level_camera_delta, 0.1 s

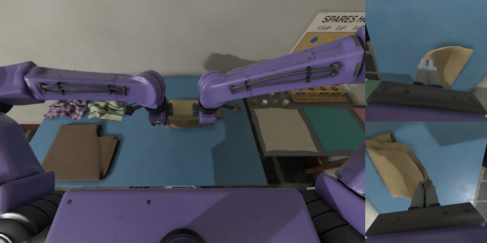R 74 460 260, -4 100 9, 1 9 -100, 8. L -69 459 260, 9 99 9, 0 -9 100, 4. Base. Head 0 60. Camera 1434, 0 87 50, 100 0 0

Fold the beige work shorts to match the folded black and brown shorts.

R501498496500500499497 L499498496500500500497 B465500500
